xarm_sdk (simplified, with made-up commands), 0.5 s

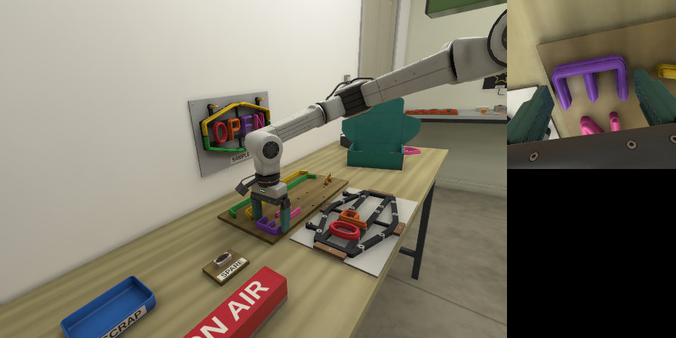R 786 200 20, 0 0 -100, 100 -2 0, 93. Base. Camera 391 653 396, 66 -67 -33, -73 -68 -9
arm.set_servo_cartesian([785.9, 199.7, 20.5, -179.9, -0.1, 89.0])
arm.set_gripper_position(843)
base.move(0.0, 0.0, 0.0)

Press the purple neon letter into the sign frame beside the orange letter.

arm.set_servo_cartesian([786.0, 199.9, 15.4, -180.0, -0.1, 89.0])
arm.set_gripper_position(481)
